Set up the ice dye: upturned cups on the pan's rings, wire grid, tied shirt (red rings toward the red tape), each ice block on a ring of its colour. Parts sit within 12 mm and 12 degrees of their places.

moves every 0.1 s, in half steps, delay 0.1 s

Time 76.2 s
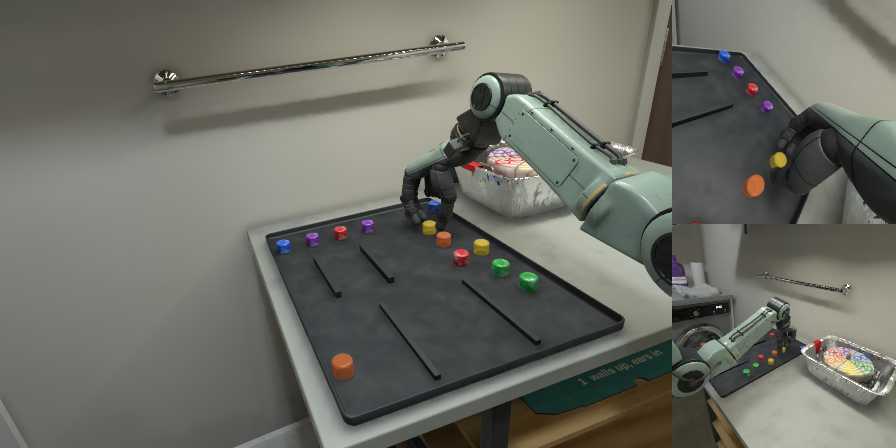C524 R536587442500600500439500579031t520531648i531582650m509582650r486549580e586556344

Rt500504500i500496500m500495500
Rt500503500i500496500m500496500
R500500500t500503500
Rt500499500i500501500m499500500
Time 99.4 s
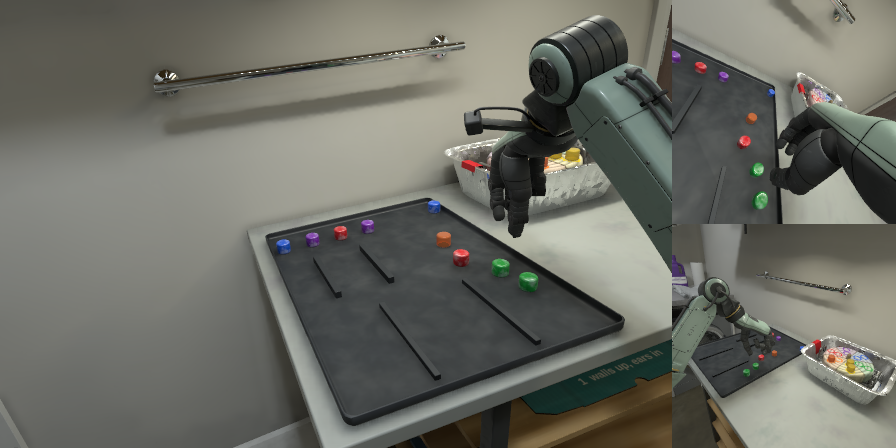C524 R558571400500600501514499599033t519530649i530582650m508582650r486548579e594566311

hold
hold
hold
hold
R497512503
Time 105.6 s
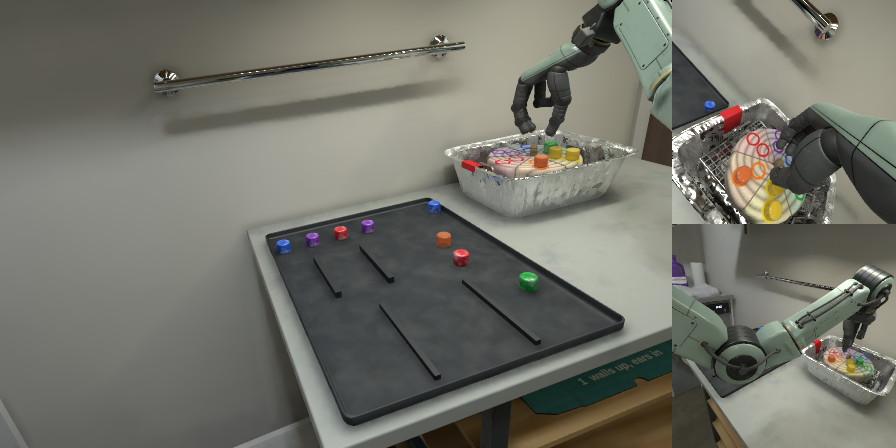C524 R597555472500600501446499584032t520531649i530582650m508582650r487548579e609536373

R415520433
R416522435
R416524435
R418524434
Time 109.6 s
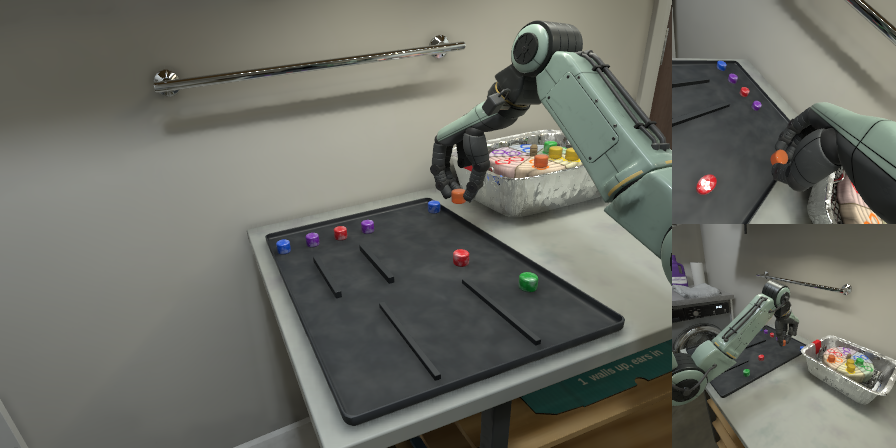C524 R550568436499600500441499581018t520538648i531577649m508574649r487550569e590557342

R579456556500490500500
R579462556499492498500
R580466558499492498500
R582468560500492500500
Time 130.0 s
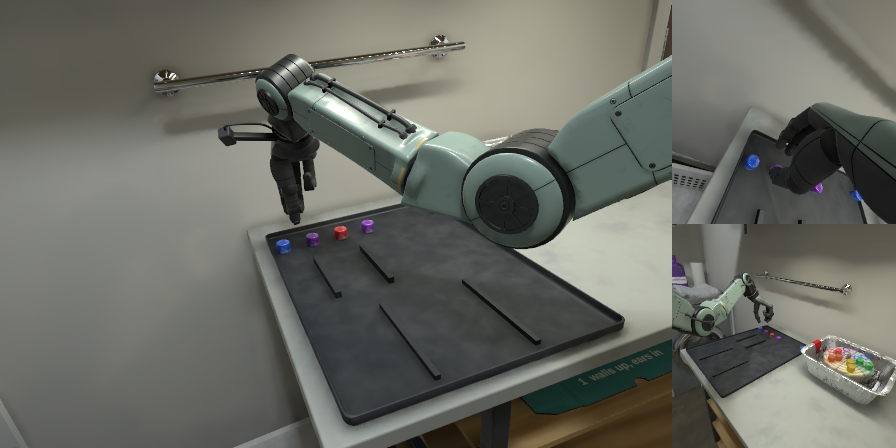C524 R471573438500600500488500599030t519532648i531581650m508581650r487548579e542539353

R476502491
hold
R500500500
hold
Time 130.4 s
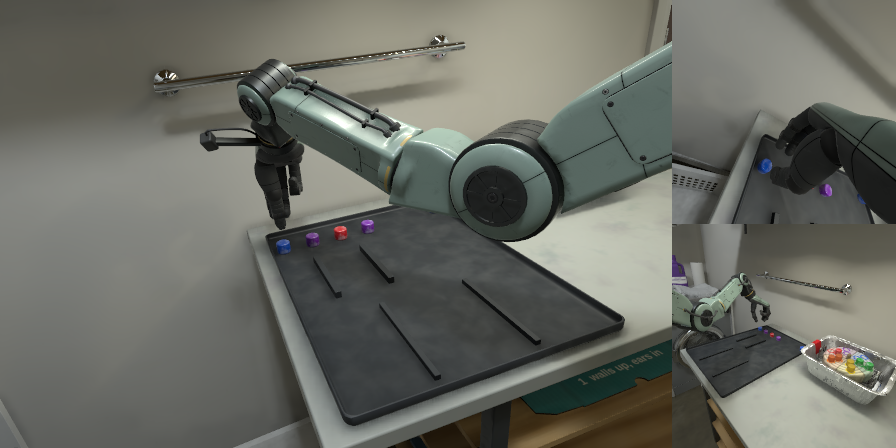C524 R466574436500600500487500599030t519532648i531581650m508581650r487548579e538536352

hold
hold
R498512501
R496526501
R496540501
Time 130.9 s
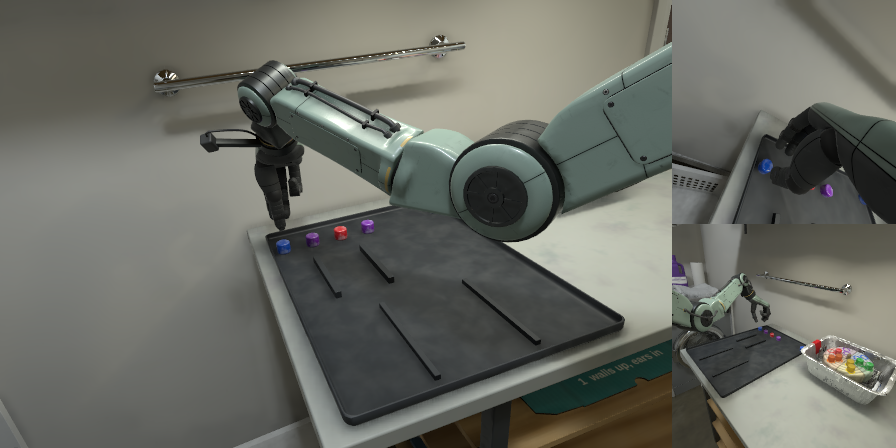C524 R466575436500600500487500599030t519532648i531581650m508581650r487548579e538536352

R496548501
R497544499
R500532500i500499500m500499500
R500522500t500504500i500495500m500496500
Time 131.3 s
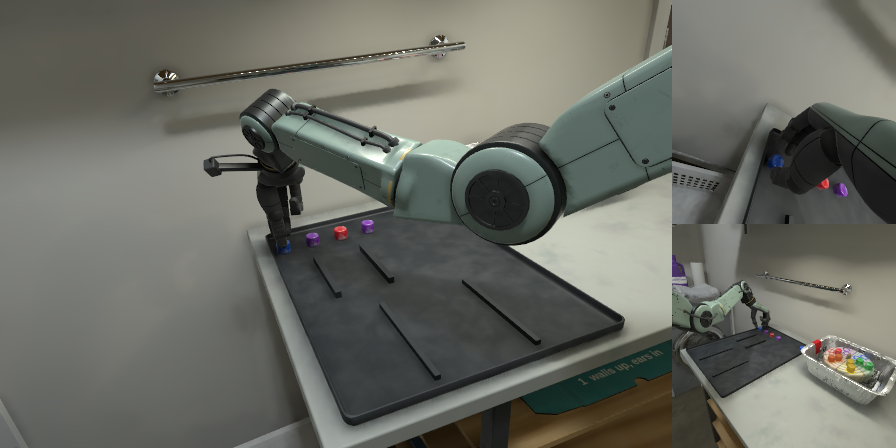C524 R465584436500600500487500599030t519532648i531581650m508581650r487548579e539537352

R502514499
Ri500495500m500495500
R500500500t500503500
Rt500499500i499499500m500499500
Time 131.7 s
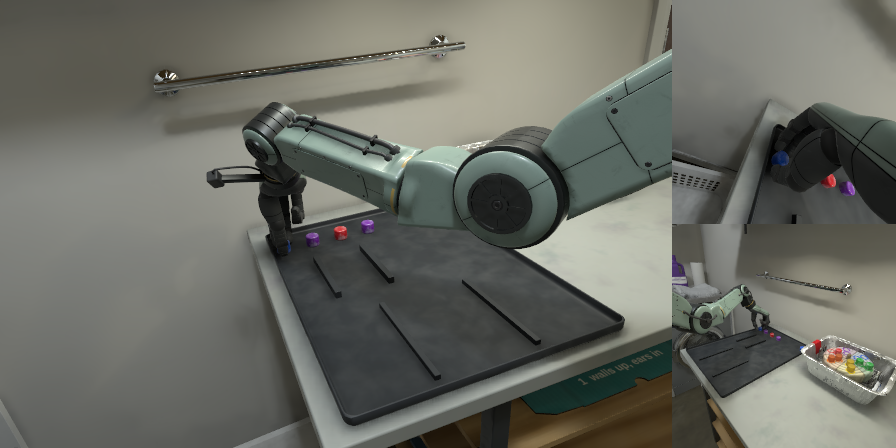C524 R465588436500600500487500599022t520536648i531576650m508577650r487548579e539538352

Rt500504499i499498499m500499499r500500498
Rt500505499i499497499m500498499r500500496
Rt500506499
R500496500r500500496
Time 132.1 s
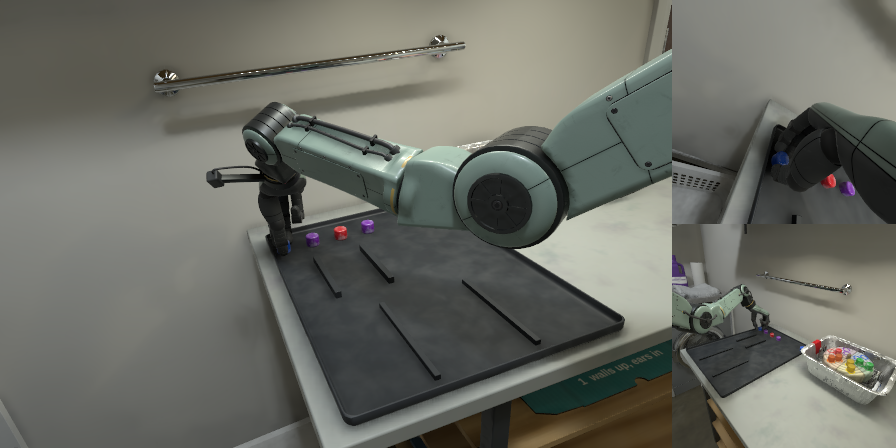C524 R465588436500600500487500599019t519536648i530574649m508575649r487548577e539537352

R502484499m500497499r500500497
R504470501i500497499r500500497
R514456506t501505499r500501497
R530444514r500501497
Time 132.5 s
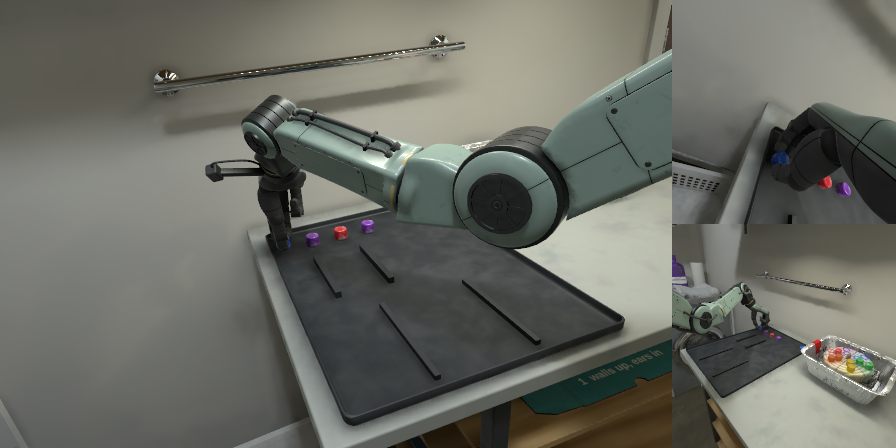C524 R465584436499600500487500599018t519537648i530574650m508575649r487548573e539538352

R555442522
R579448531r500501498
R590458536
R595468539
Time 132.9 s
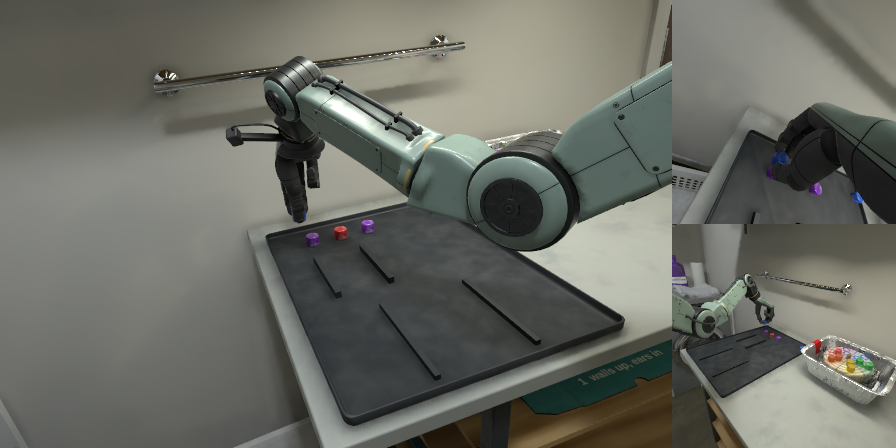C524 R476572441499600500487499599018t520537648i531574649m508575649r487549570e545540354

R597476540r500501499
R597480540
R597484540499500498500
R596486538
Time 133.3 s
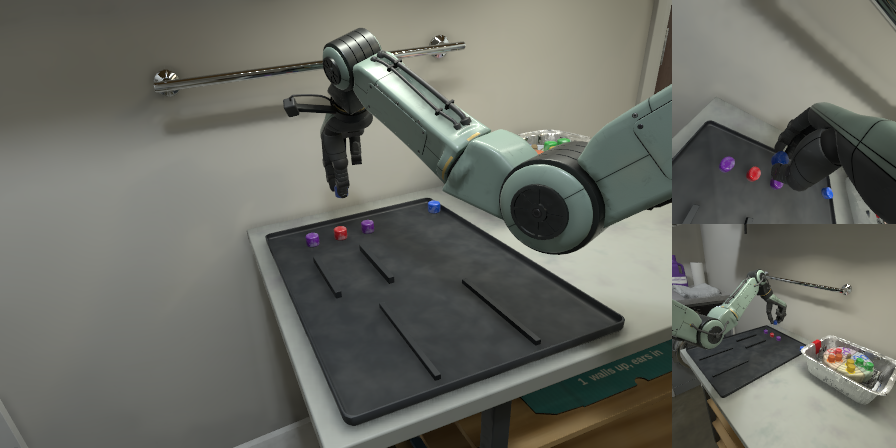C524 R498566450499600500487500599018t520537648i531574649m508575649r487551569e555545358

R596488538
R599488539
R599488539
R597488540
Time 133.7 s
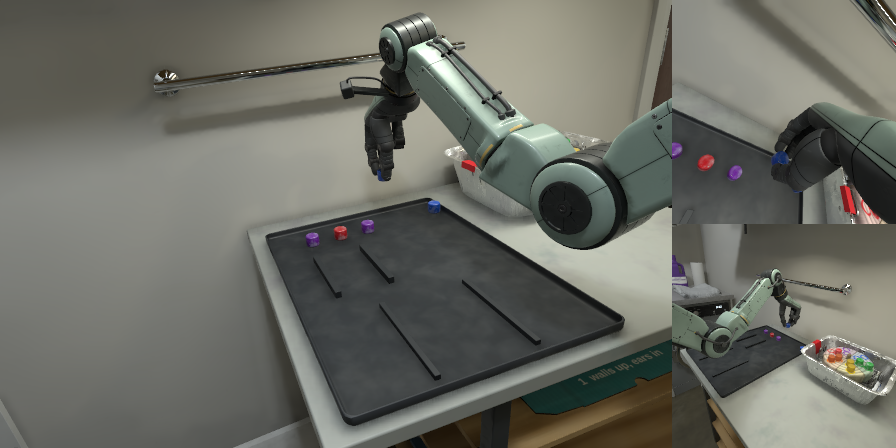C524 R519563458500600500487500599018t520537648i531574649m508575649r487551568e565547363

R597488540
R597486540
R596486538
R596488538
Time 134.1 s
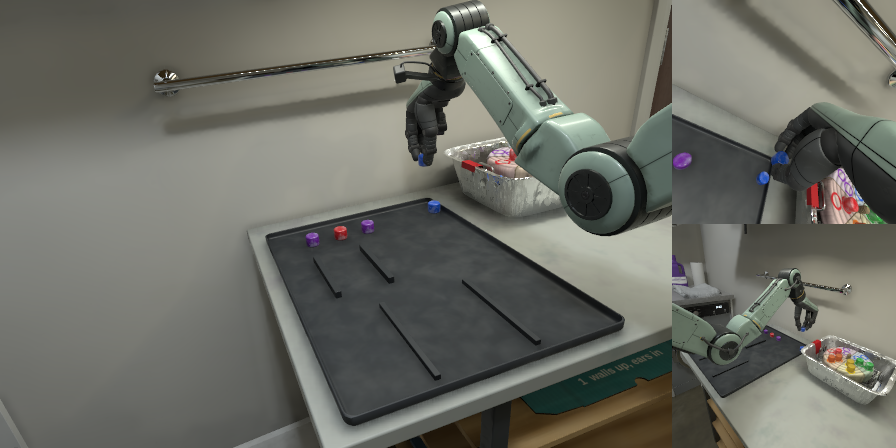C524 R541561467500600500487500599018t520537648i531574649m508575649r487551568e576546368

R599488539
R599488539
R596488538
R597488540
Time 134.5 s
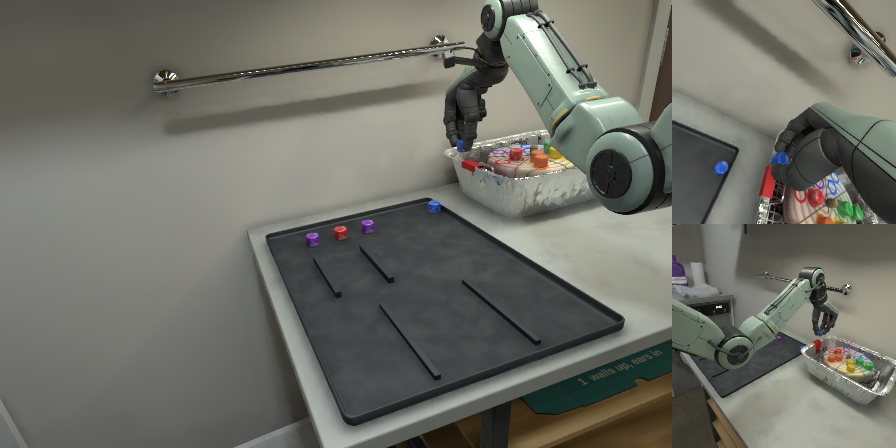C524 R566558477500600500487500599018t520537648i531574649m508575649r487551568e589543375

R597490540
R596492538
R598496538
R594500537
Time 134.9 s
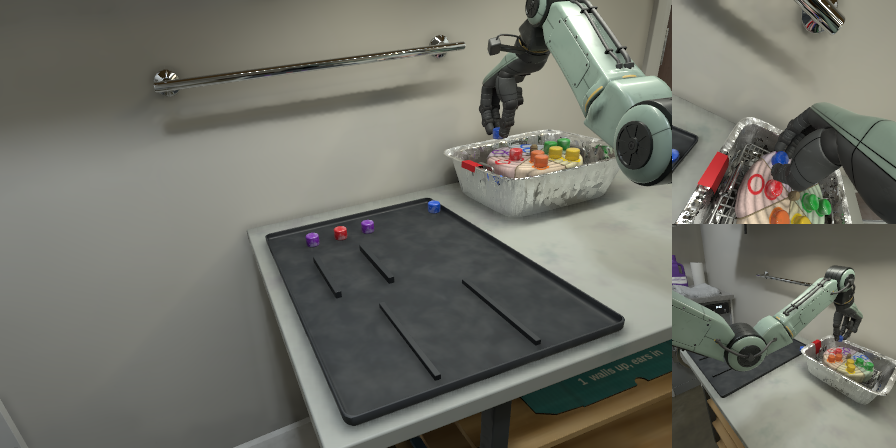C524 R585556485500600500487500599018t520537648i531574649m508575649r487551568e598538380

R575516530
R553532521
R526540510
R507540502
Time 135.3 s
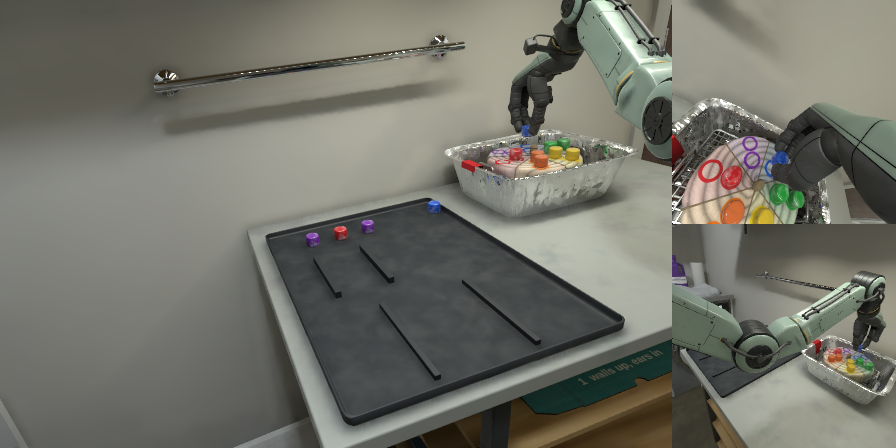C524 R602559492500600499487501599018t520537648i531574649m508575649r487551568e606534383

R497532499
R497518499t500504499i500498500m500498500
R500508500t500501500i500499500m500499500
R500504500t500499500i500501500m500501500
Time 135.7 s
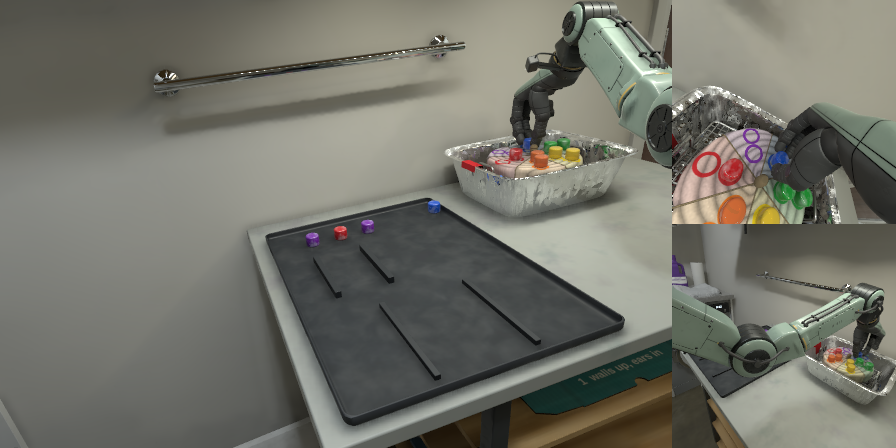C524 R603566492500600500487500599018t520537648i531574649m508575649r487551568e607536381

hold
Rt500499500i500501500m500501500
R500500500i500501500m500501500
hold
R500496500
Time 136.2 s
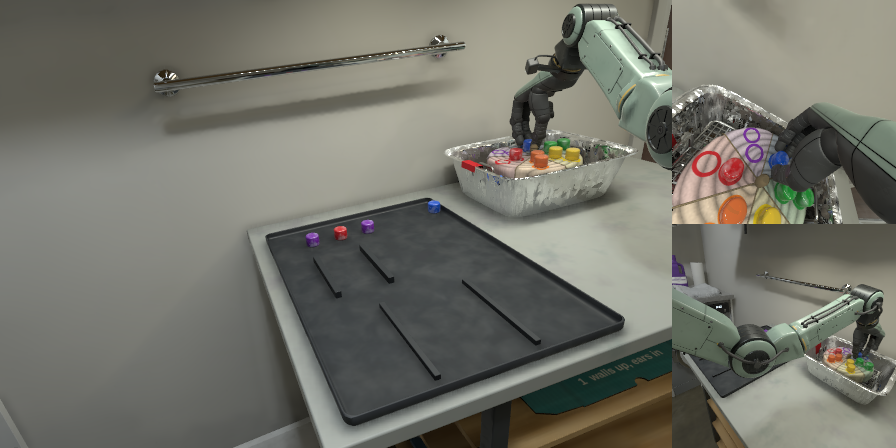C524 R603567492500600500487500599022t519535648i531576650m508576649r487551568e607536381

R499482498r500500501
R495468497t500499500i500501500m500501500r500498506
R474462490500496500500i500502500r500499506
R448464477500494500500t500498500i500503500m500502500r500499507
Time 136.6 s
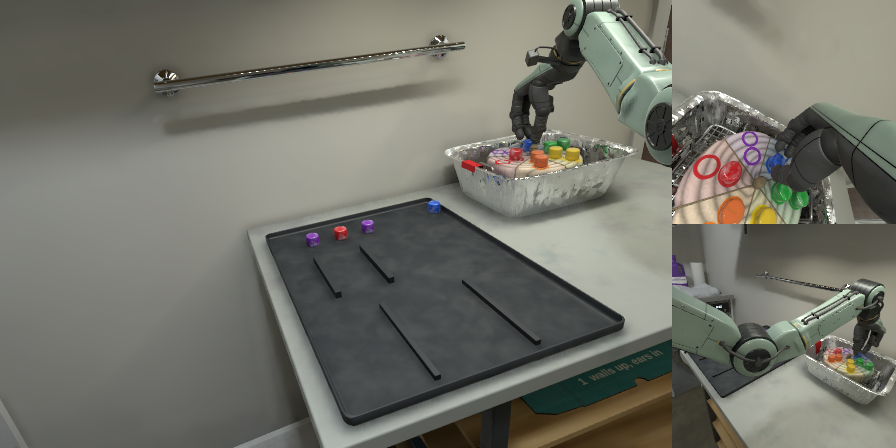C524 R602562492500600500487500599023t519535648i531576650m508577649r487550572e606535382

R424478466500492500500t500495500i500505500m500505500r500499506
R407494459500492500500
R402506458498490501500
R402512458498490501500r500500501
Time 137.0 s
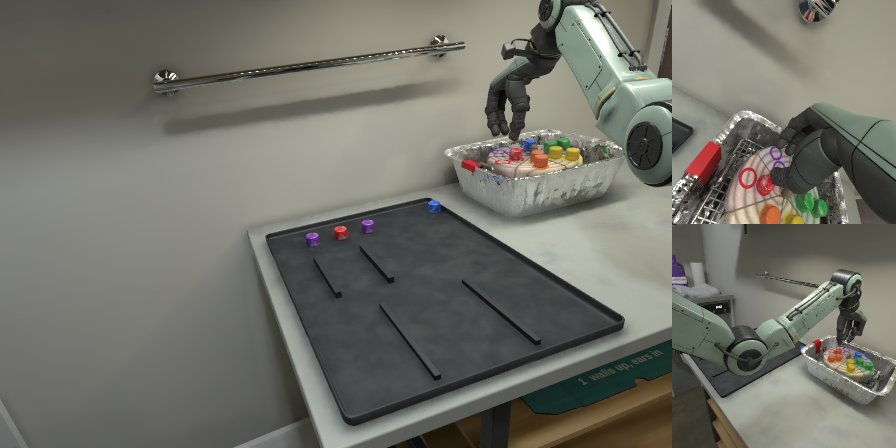C524 R584558484500600501480499598032t519531648i531581650m508582649r487548579e599540379

R402514458498490501500
R402514456498490501500
R402512458500490500500
R402512458500490500500
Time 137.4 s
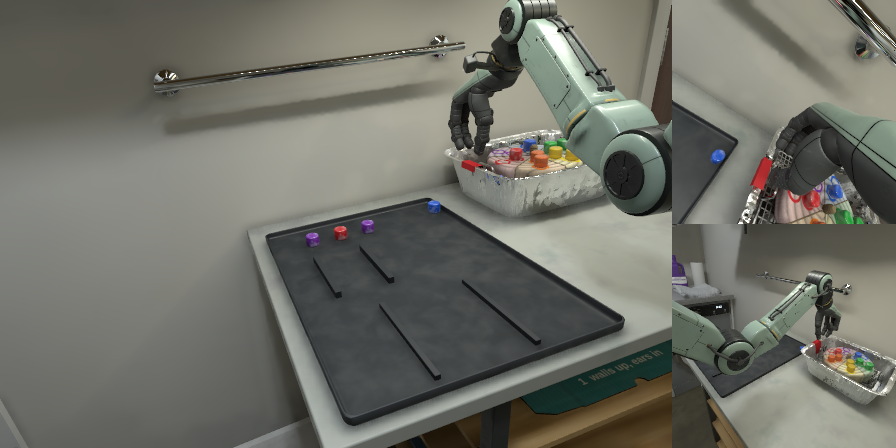C524 R562561474500600500473500596033t519530648i531582650m508582649r487548579e589545373

R402514456498490501500
R404514456498490501500
R404514457500490500500
R402514458500490500500
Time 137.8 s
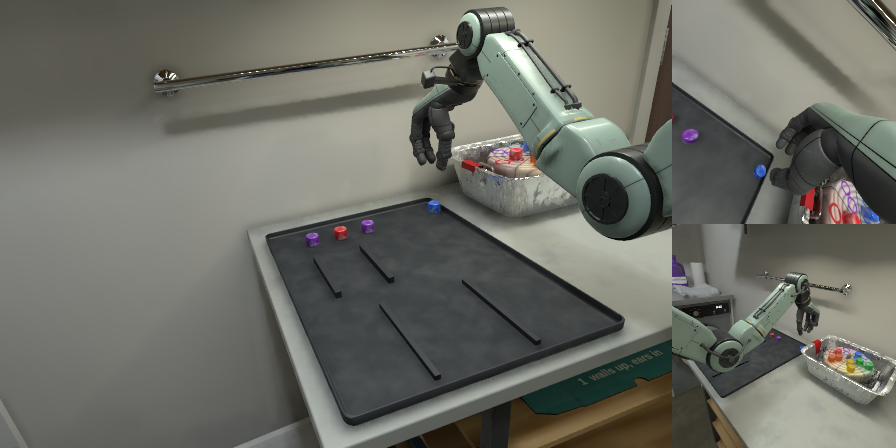C524 R540564464500600500466500594033t519530648i531582650m508582649r487548579e580549367

R402514456500490500500
R404516457501490502500
R414520463499490503500
R424524466498490501500
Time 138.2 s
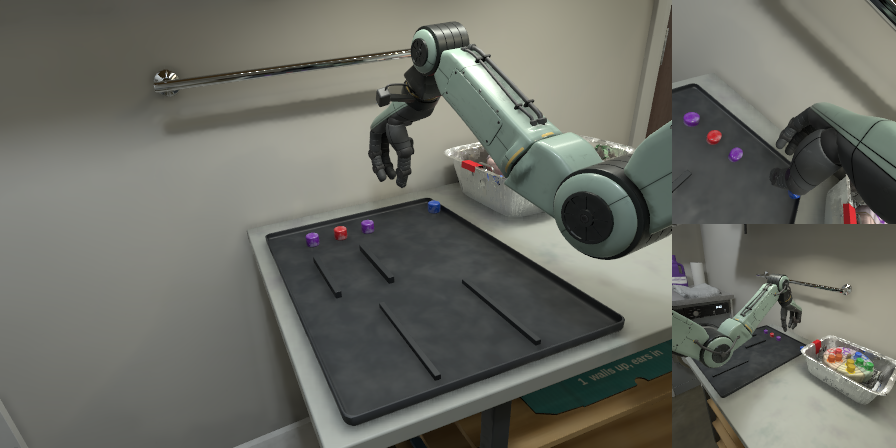C524 R519568455500600500459500591033t519530648i531582650m508582649r487548579e571550362

R444528476500492500500
R465528484501494502500
R485518492
hold
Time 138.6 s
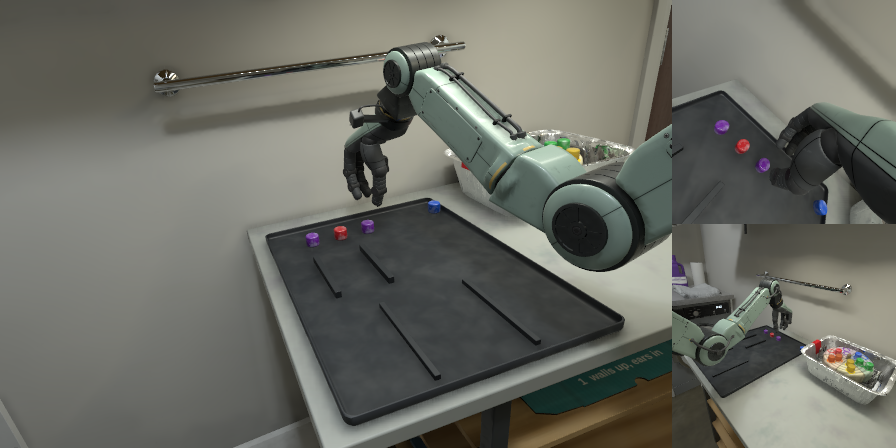C524 R508573450500600500454500589033t519530648i531582650m508582649r487548579e566551358

hold
hold
hold
R497512499
R496528499
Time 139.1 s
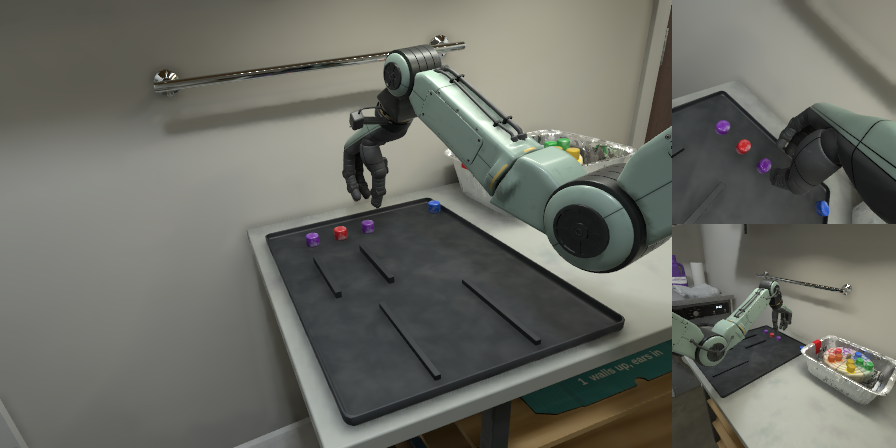C524 R508574450500600500454500589033t519530648i531582650m508582649r487548579e566551358

R494542500
R493548498
R497542499
R500532500t500501500m500499500
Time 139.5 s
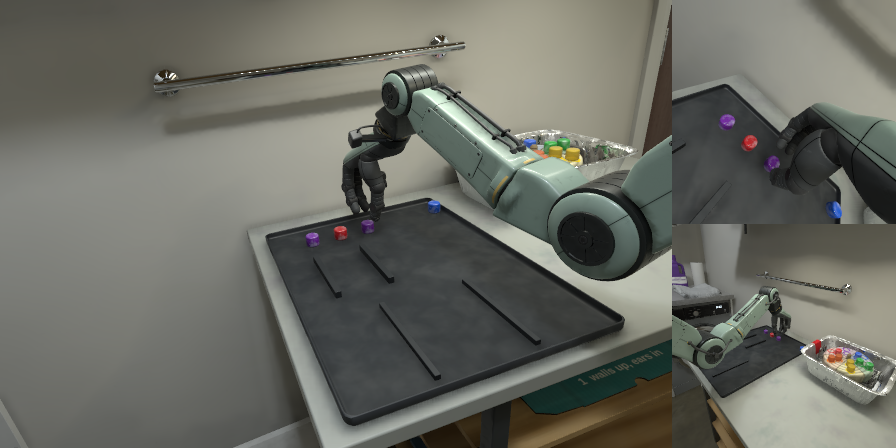C524 R507582450500600500454500589033t519530648i531582650m508582649r487548579e567553356

R500522500t500505500i500496500m500496500
R500514500
Ri500496500m500496500
Rt500503500i500496500m500496500
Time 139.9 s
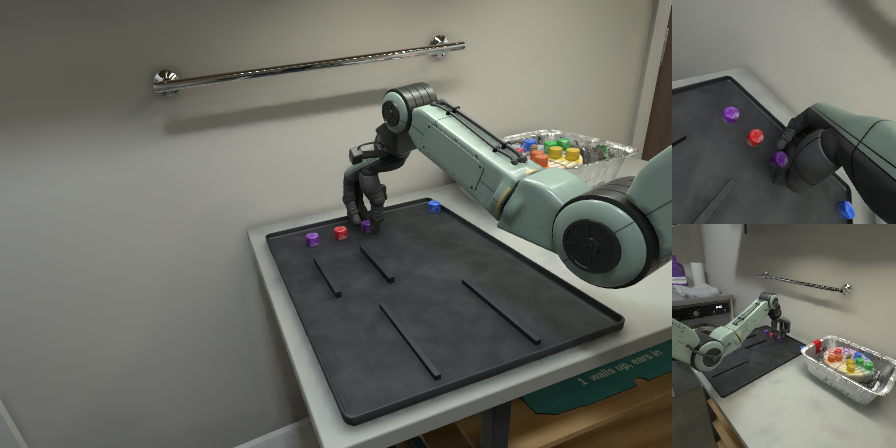C524 R506587450500600500454500589026t519534648i531579650m508579650r487548579e568554355

Rt500503500i500496500m500496500
Rt500501500i499500500m500499500
Rt500504499i499499499m500499499r500500498
Rt501506498i499498499m500498499r500500496
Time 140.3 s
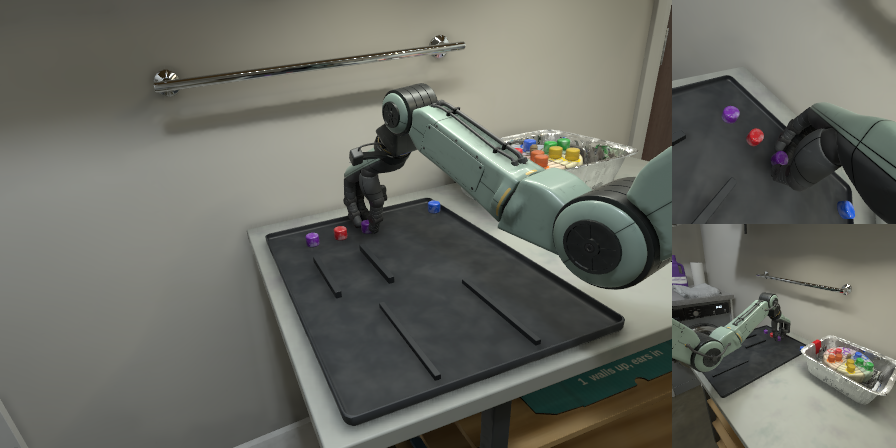C524 R507588450500600500454500589021t519536649i531576650m508576650r487548579e568554355

R500498500
R502486499r500500496
R507472502t500504499m500497499r500500497
R525462511r500500497
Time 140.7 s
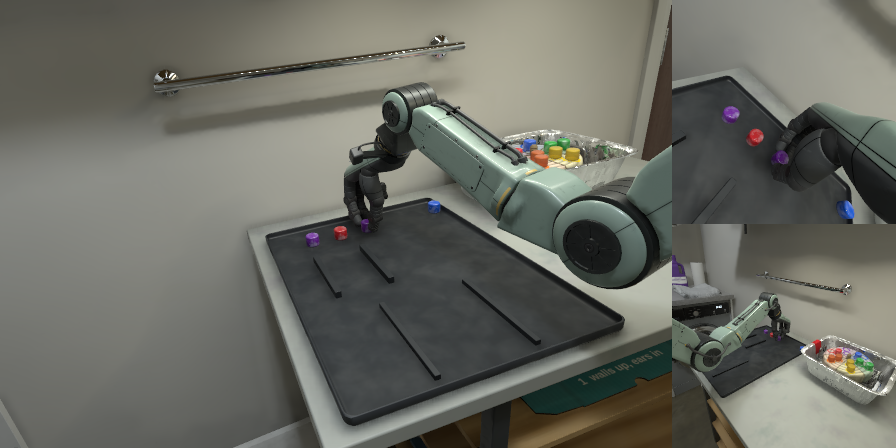C524 R507585450499600500454500589019t520538648i530576649m508575649r487549575e568554355

R542458520r500501497
R562454528
R576452534r500501497
R581452537
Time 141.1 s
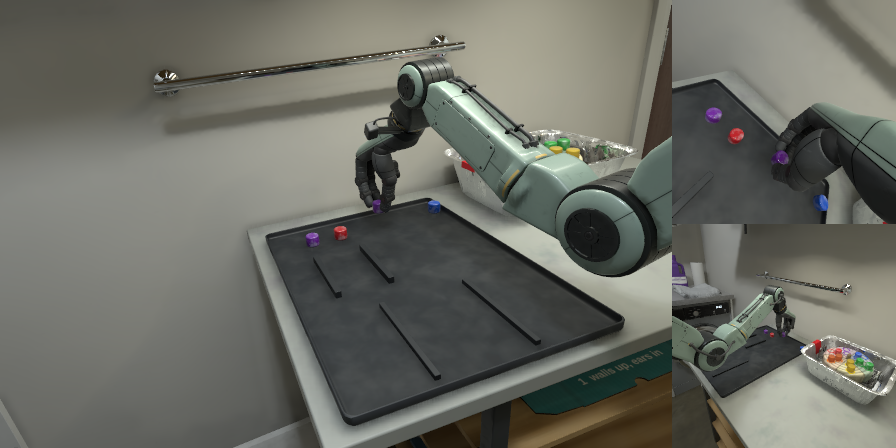C524 R518576455499600500454499589018t520538648i530576649m508575649r487549571e572552360

R581454537
R581456537r500502498
R582458539
R584462538
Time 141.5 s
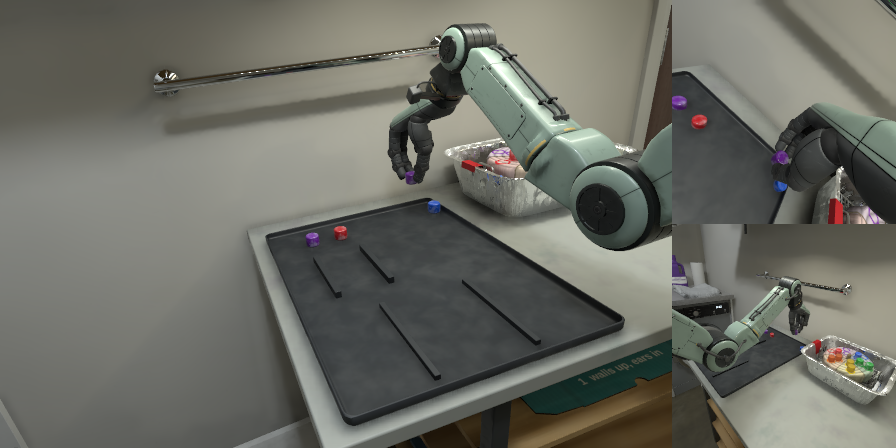C524 R534567462499600500454499589018t520538648i530576649m508575649r487550569e578549366

R586466539
R588472539499500498500
R589478541
R589484541
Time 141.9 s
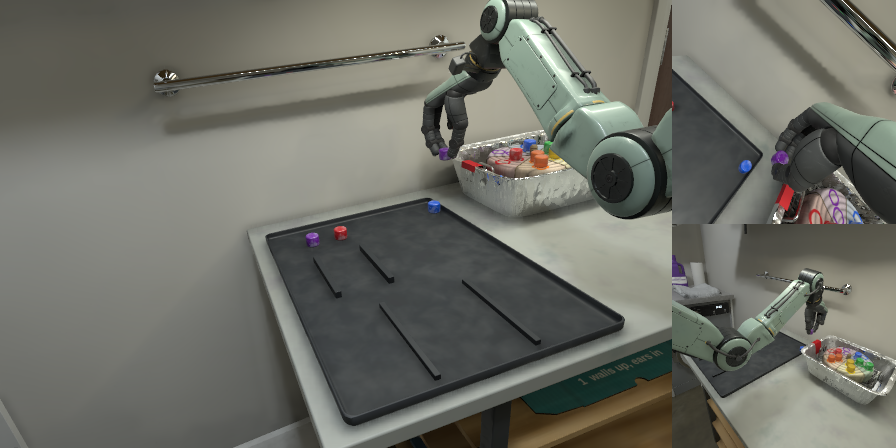C524 R553559471500600500454500589018t520538648i530576649m508575649r487552568e586544373

R591490542
R591496542
R589500541
R584502538
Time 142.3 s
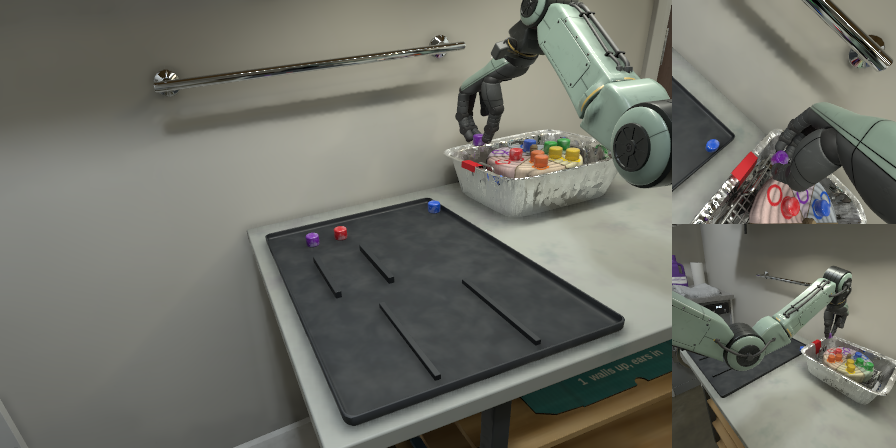C524 R573557480500600500454500589018t520538648i530576649m508575649r487552568e596539379

R576502532
R559500525
R542500520
R522500510
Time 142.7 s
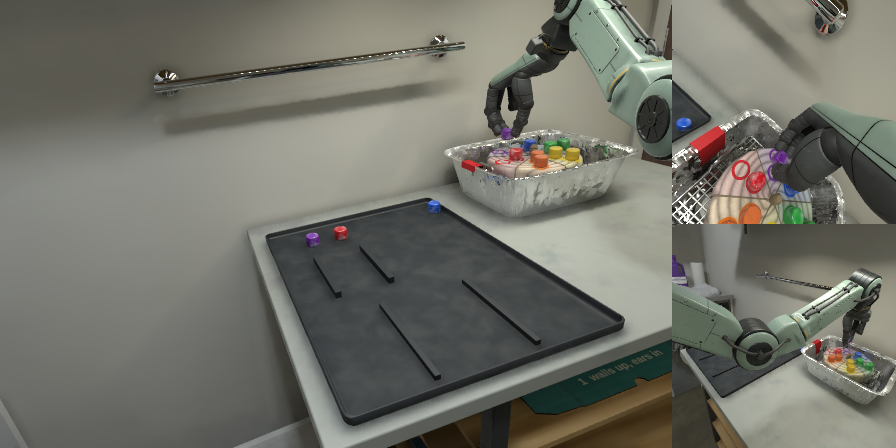C524 R590557488500600499453500589018t520538648i530576649m508575649r487552568e605533384

Rt499504500
R500500500
hold
R500502500
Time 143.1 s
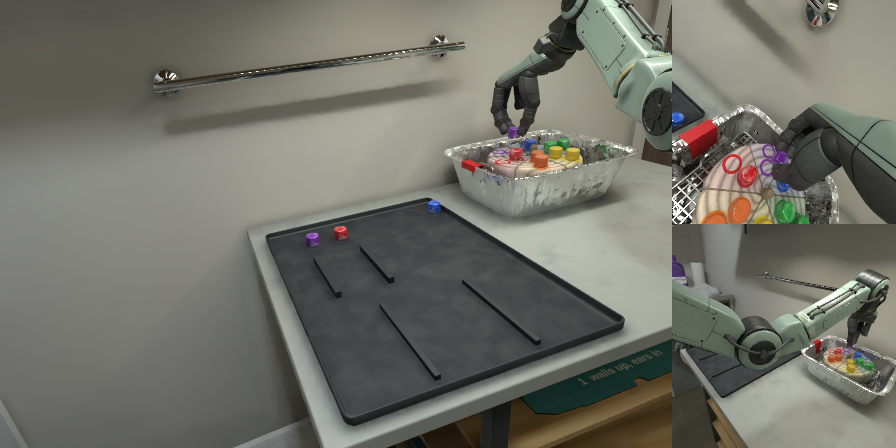C524 R593558489500600500454500589019t519537648i530575649m508575649r487552568e606531385

R500514500t500505499i500497500
R499528498
R499536498
R499534498t500506498i500496499m500496499
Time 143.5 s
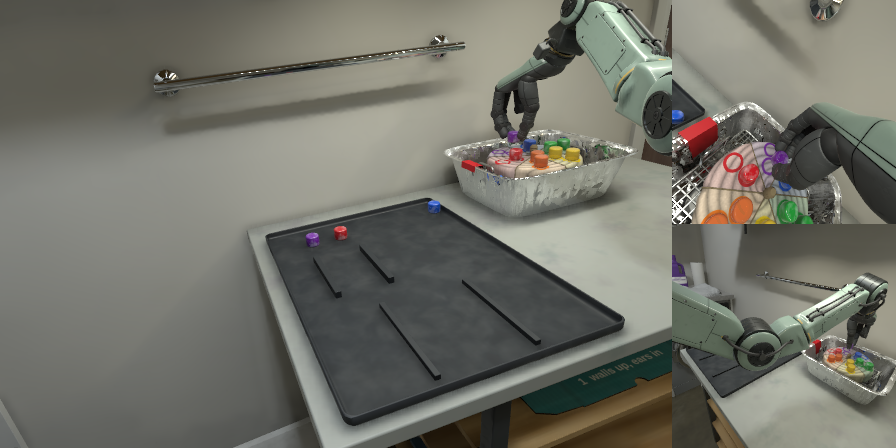C524 R593561489500600500454500589018t519538649i531575650m508575649r487552568e606533384

R500524500
R500512500t500504499i500498500m500497500
R500504500t500501500i499500500m500499500
R500502500t500500501i500501500m500501500
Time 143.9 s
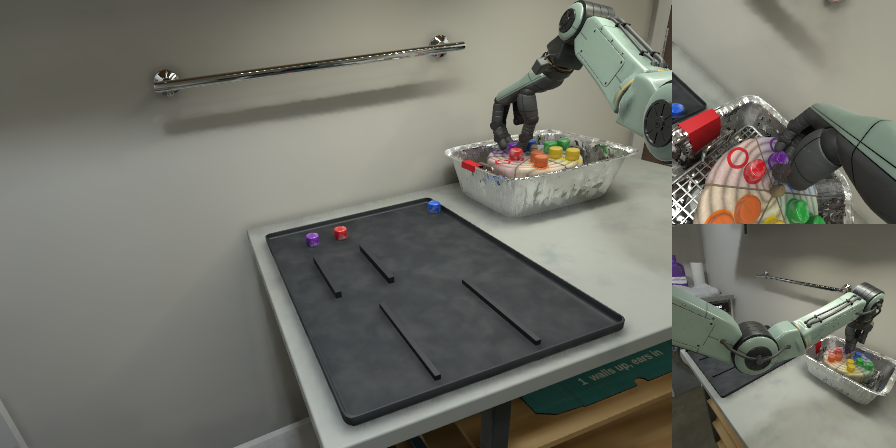C524 R593566489500600500454500589018t519537648i531574650m509575649r487552568e606535382

Rt500499500
Ri500501500m500502500
Rt500499500i500502500m500502500
Rt500499500
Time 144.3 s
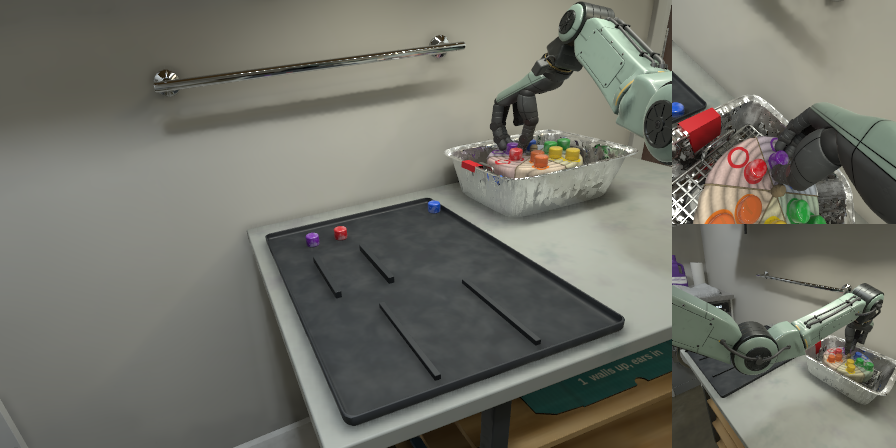C524 R593567489500600500454500589022t518536649i531577650m509577650r487552568e606535382

R500496500
R500484500t501499500r500498505
R495470497r500497508
R475462489r500497508
R453462479t500499500i500501500m500501500r500499506
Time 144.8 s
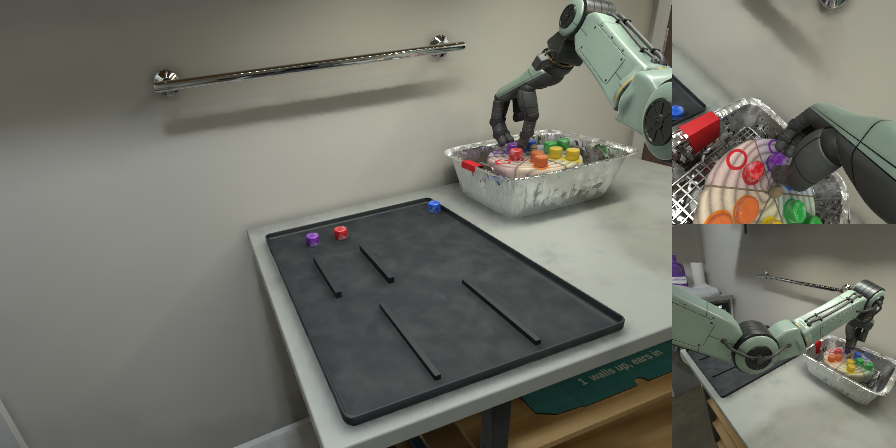C524 R592563489500600500454500589024t519535649i531578650m509577650r487550572e606534383

R429474470t500496500i500504500m500505500r500500504
R414492463r500500503
R407504461
R409510460
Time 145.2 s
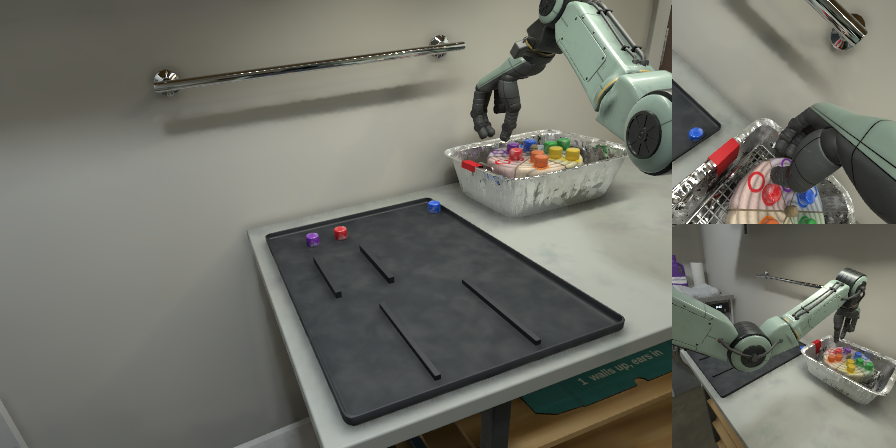C524 R578558482500600500454500589030t519532649i531581650m509581650r487548579e599538380

R409512460
R409512460
R409512460
R409514460
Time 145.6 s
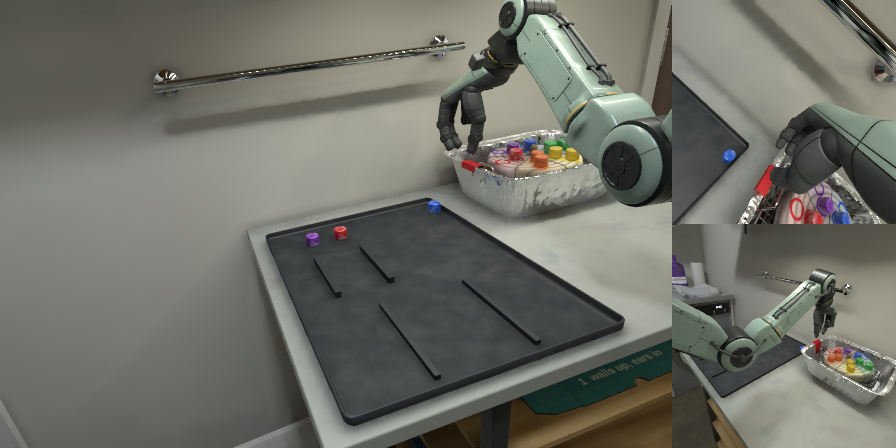C524 R557560473500600500454500589032t519531649i531582650m509582650r487548579e588544374

R409512460
R409512460
R409512460
R409512460
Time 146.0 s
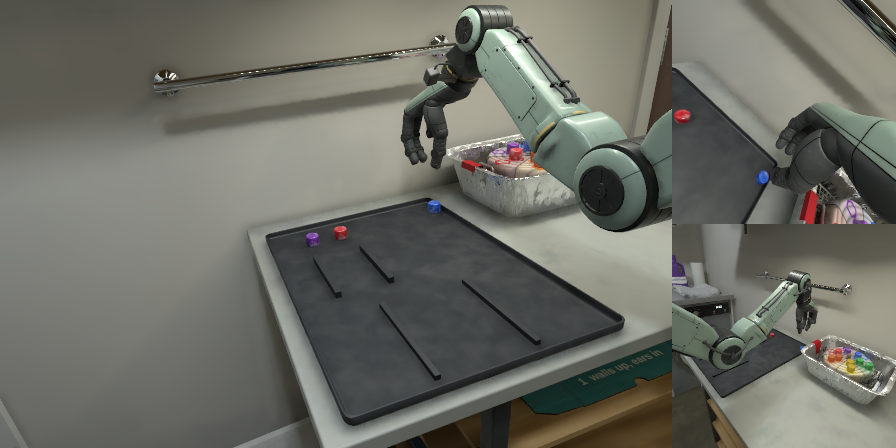C524 R537563464500600500454500589032t519531649i531582650m509582650r487548579e579547368

R409512460
R409512460
R409514460
R412516461
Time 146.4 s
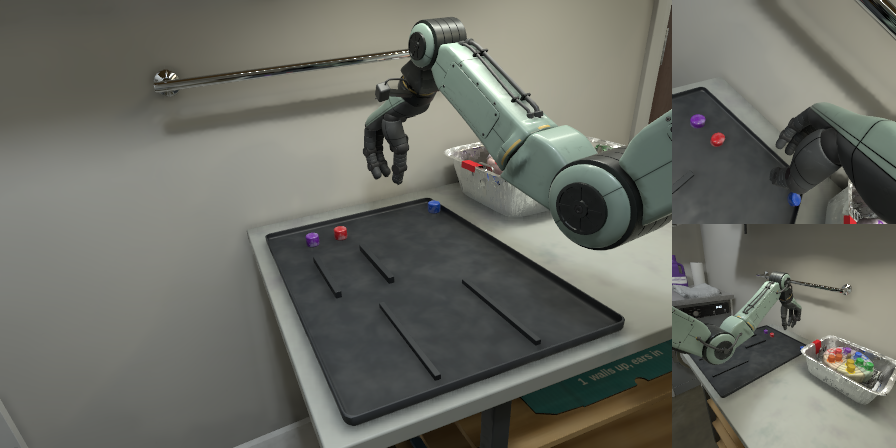C524 R517566455500600500454500589032t519531649i531582650m509582650r487548579e569548363

R419518465
R429520468
R448526477
R468528485
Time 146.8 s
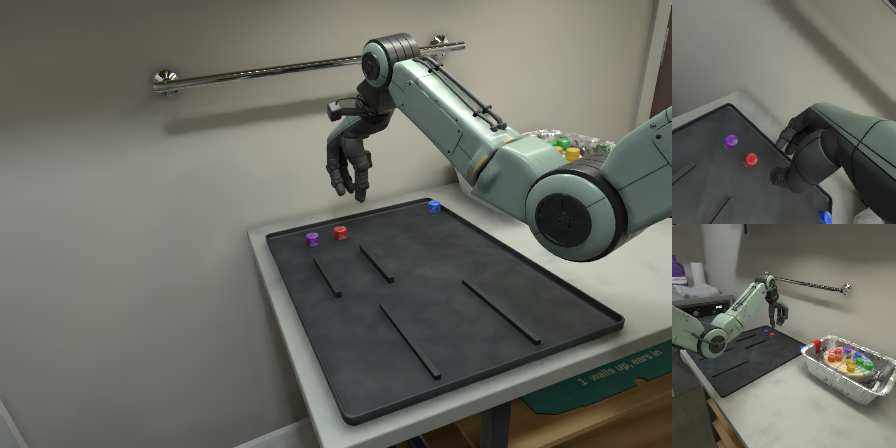C524 R499570447501600500454500589032t519531649i531582650m509582650r487548579e561548358

R485518492
hold
hold
hold
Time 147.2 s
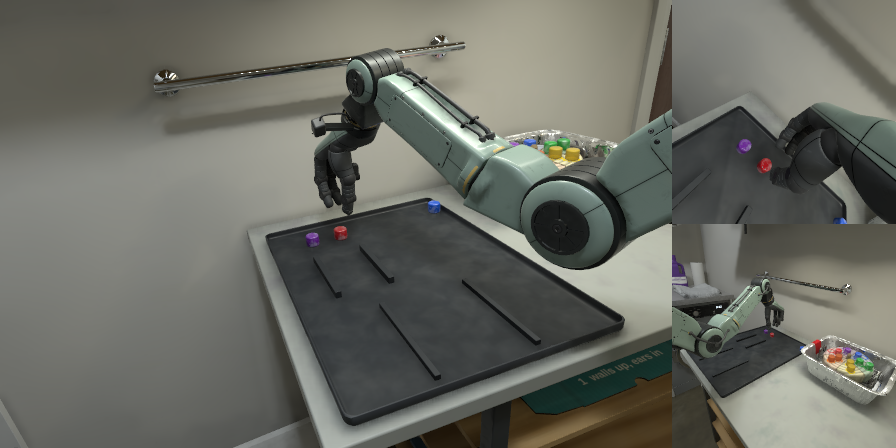C524 R494574445500600500454500589032t519531649i531582650m509582650r487548579e559549357

hold
R498514501
R496528501
R494540500
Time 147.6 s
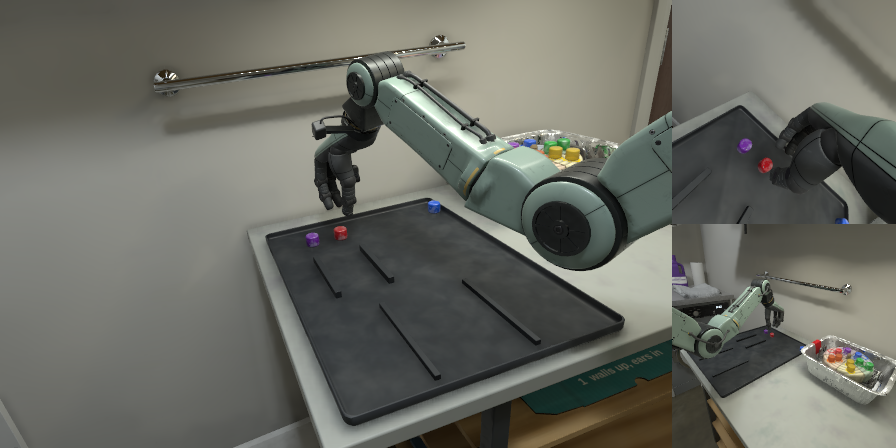C524 R494577446500600500454500589032t519531649i531582650m509582650r487548579e559549356

R494546500
R497544499
R499534498t500504500i500498500m500498500
R500522500t500507500i500495500m500495500
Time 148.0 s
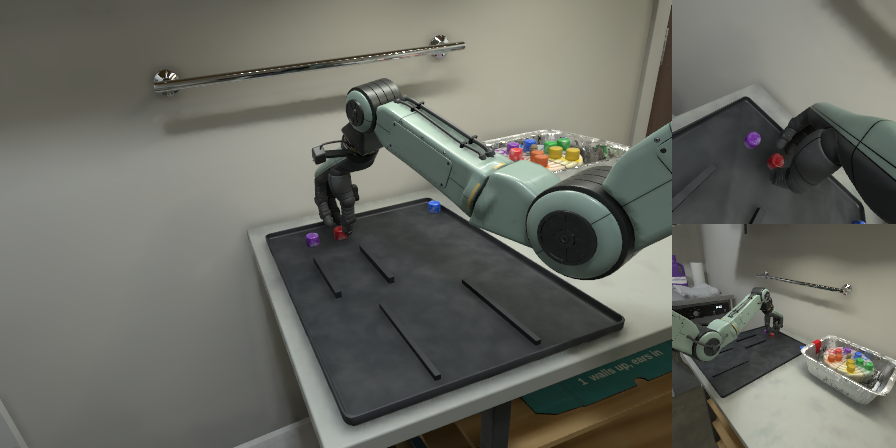C524 R493585445500600500454501589032t519531649i531582650m509582650r487548579e560551355

R500512500
Ri500495500m500495500
R500502500i499499500m500499500
Rt501505498i499497499m499498499r500500498
